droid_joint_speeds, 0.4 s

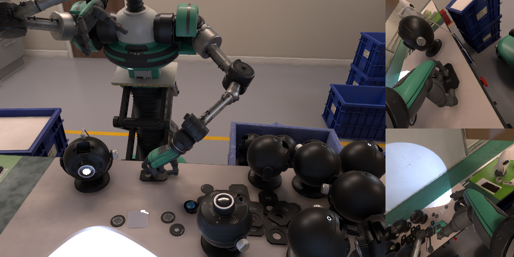R joints 116 35 -65 128 63 -101 153, 457 1 410, 50 66 -56, 71 -68 -18, 96, tips 15 -12 123, 21 106 124, 4 106 125, -13 107 122, -28 104 102. L joints 69 43 -65 77 101 -68 -64, 558 152 1, -1 -1 -100, -6 100 -1, 24, tips 17 -20 107, 17 -73 107, 6 -45 63, -10 -43 56, -22 -42 51. Torso joints 187. Camera 1274 287 652, -84 -4 -54, -6 100 1

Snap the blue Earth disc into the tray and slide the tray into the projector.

[0.00, 0.00, 0.00, 0.00, 0.00, 0.00, 0.00, 0.00, 0.000, 0.000, 0.000, 0.000, 0.000, 0.000, 0.000, 0.000, 0.000, 0.000, 0.000, 0.000, 0.000, 0.000, 0.000, 0.00, 0.00, 0.00, 0.00, 0.00, 0.00, 0.00, 0.73, 0.000, 0.015, 0.003, -0.001, -0.014, 0.001, 0.000, -0.001, 0.000, 0.000, 0.000, 0.000, 0.000, 0.000, 0.000, 0.000]
